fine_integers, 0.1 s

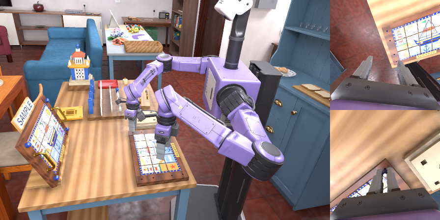R 502 18 53, 0 0 -100, -26 -97 0, 16. L 340 363 192, 0 0 -100, -27 -96 0, 67. Base. Camera 358 1055 733, -2 -88 -48, -100 -2 6
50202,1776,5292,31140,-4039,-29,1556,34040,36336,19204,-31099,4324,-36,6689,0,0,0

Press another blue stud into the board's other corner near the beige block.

50222,1788,4002,31154,-4044,15,41,34047,36340,19200,-31099,4325,-34,6689,-2,0,0
